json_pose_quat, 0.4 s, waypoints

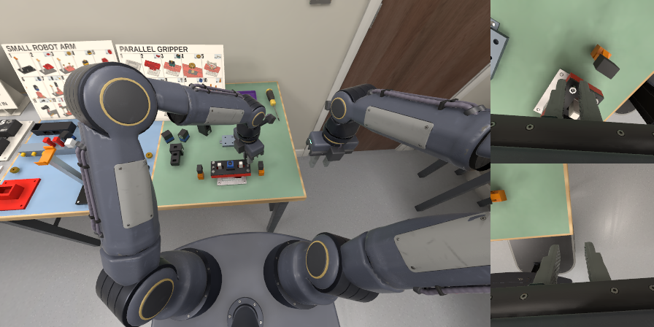R 337 -249 172, 0 0 -100, 0 -100 0, 32. L 428 -43 80, 0 0 -100, -88 -47 0, 16. Base. Head -4 58. Camera 41 -6 670, 53 -4 -85, -7 -100 0
{"right": {"position": [0.337, -0.249, 0.172], "rotation": [0.001, 1.000, 0.001, 0.002], "gripper": 0.032}, "left": {"position": [0.428, -0.043, 0.080], "rotation": [0.001, 0.857, -0.515, 0.002], "gripper": 0.016}, "base": [0.000, 0.000, 0.000], "head": [-0.071, 1.014]}

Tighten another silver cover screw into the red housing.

{"right": {"rotation": [0.002, 1.000, 0.001, 0.002]}, "left": {"position": [0.431, -0.041, 0.080], "rotation": [0.000, 0.986, -0.167, 0.001]}}
